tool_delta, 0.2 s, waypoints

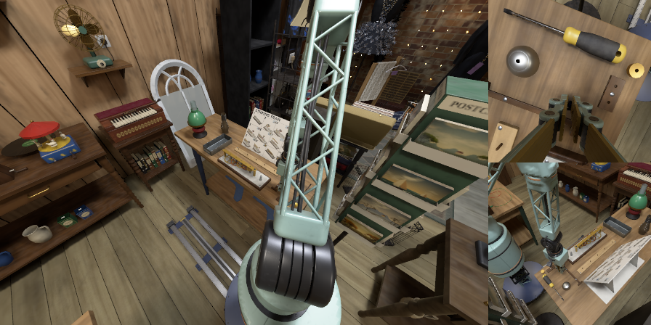R 226 793 586, 0 100 0, -49 0 -87, 7. Base. Camera 1598, 0 70 71, 100 0 0

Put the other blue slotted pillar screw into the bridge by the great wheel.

R507496499500500499493 B500500500
